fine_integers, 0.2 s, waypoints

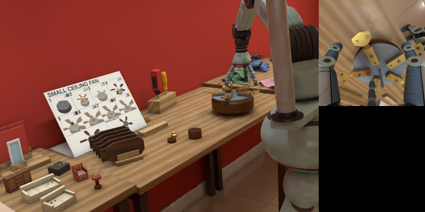R 464 -431 141, 0 1 -100, -33 95 1, 142, tips 0 -82 146, 71 41 147, -70 41 147. Base. Camera -546 1193 617, 68 -68 -29, -73 -68 -11
46430,-43087,14100,-5203,30960,155,14210,0,-8181,14633,7134,4113,14680,-7038,4104,14672,0,0,0

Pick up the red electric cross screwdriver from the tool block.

46502,-43019,14200,-5203,30960,154,14053,0,-7581,14733,6634,3812,14680,-6538,3804,14672,-7,-4,0
